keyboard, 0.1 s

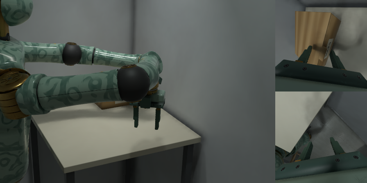R 47 581 1226, 1 100 0, 98 0 -19, 59. L -37 641 1715, -31 77 56, 36 64 -68, 60. Base. Camera 723, 1 35 94, 100 -3 0

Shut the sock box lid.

L> r12 s9 z4
